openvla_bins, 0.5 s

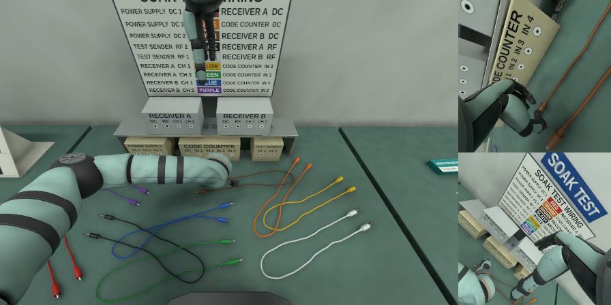R -41 -149 300, 0 68 73, 0 -73 68, 81, tips 13 -10 103, 18 89 104, 3 90 105. L -100 97 642, -34 68 65, 16 73 -67, 7, tips 15 -26 89, 15 -53 90, 5 -37 61. Base. Head 0 39. Camera 552, 0 -68 -74

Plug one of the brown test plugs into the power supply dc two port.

128 128 128 128 128 128 255 128 128 128 128 128 128 128 128 128 128 131 131 128 128 128 36 128 128 128 128 128 128 128 128 128 128 128 128 128 128
